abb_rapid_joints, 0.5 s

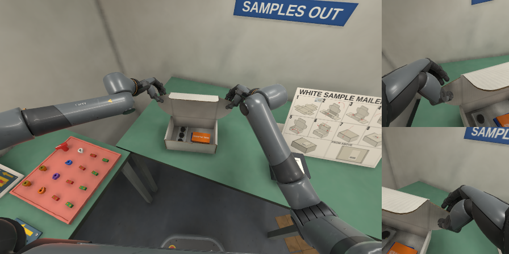R joints 21 21 -15 108 21 -67 45, 652 -137 200, 20 45 -87, 98 -15 15, 28, tips 16 25 123, 26 69 125, 6 69 125, -13 40 66. L joints 55 70 -69 104 46 -27 78, 677 165 203, 15 -47 -87, -99 -1 -16, 28, tips 16 -25 124, 26 -69 124, 6 -68 124, -13 -40 67. Torso joints 676. Base. Head 3 50. Camera 127 4 647, 64 3 -77, 5 -100 0
T_ROB_R: MoveAbsJ [20.7,20.6,-15.3,107.5,20.6,-67.0,45.3], vmax, fine, tool0;
T_ROB_R: g_MoveTo 27.7;
T_ROB_R: Set_thumb [16.3,24.9,123.3];
T_ROB_R: Set_index [25.5,69.1,124.8];
T_ROB_R: Set_middle [5.6,69.1,124.7];
T_ROB_R: Set_ring [-13.1,40.2,66.4];
T_ROB_L: MoveAbsJ [54.8,70.0,-69.2,103.8,45.7,-26.7,78.4], vmax, fine, tool0;
T_ROB_L: g_MoveTo 27.6;
T_ROB_L: Set_thumb [16.5,-24.5,123.6];
T_ROB_L: Set_index [25.5,-68.8,124.3];
T_ROB_L: Set_middle [5.6,-68.5,124.0];
T_ROB_L: Set_ring [-13.1,-40.2,66.5];
Set_torso [676.5];
Set_base [0.0,0.0,0.0];
Set_head [2.9,49.9];

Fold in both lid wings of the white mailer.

T_ROB_R: MoveAbsJ [20.5,20.2,-15.8,106.8,19.9,-66.1,45.4], vmax, fine, tool0;
T_ROB_R: g_MoveTo 12.5;
T_ROB_R: Set_thumb [16.9,30.6,123.3];
T_ROB_R: Set_index [24.1,58.8,124.8];
T_ROB_R: Set_middle [5.6,59.8,124.8];
T_ROB_R: Set_ring [-13.3,40.2,66.1];
T_ROB_L: MoveAbsJ [55.6,69.4,-71.0,103.0,44.2,-25.8,80.2], vmax, fine, tool0;
T_ROB_L: g_MoveTo 13.0;
T_ROB_L: Set_thumb [16.6,-31.9,123.6];
T_ROB_L: Set_index [25.2,-61.5,124.3];
T_ROB_L: Set_middle [5.6,-61.2,124.1];
T_ROB_L: Set_ring [-13.2,-40.2,66.3];
